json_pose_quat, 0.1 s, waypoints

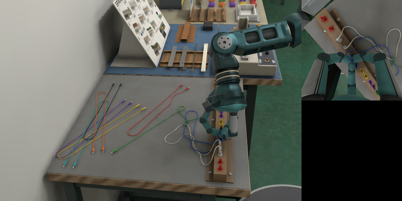R 321 175 43, 11 15 -98, 43 -90 -9, 0, tips 0 -8 135, 9 5 136, -6 3 136. Base. Camera 349 978 677, 16 -83 -54, -99 -16 -6
{"arm": {"position": [0.321, 0.175, 0.043], "rotation": [0.060, -0.972, -0.219, -0.068], "gripper": 0.000, "thumb": [0.000, -0.008, 0.135], "index": [0.009, 0.005, 0.136], "middle": [-0.006, 0.003, 0.136]}, "base": [0.000, 0.000, 0.000]}

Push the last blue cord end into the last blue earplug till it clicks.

{"arm": {"position": [0.320, 0.174, 0.040], "thumb": [0.000, 0.005, 0.125], "index": [-0.010, -0.006, 0.119], "middle": [0.010, -0.006, 0.120]}}
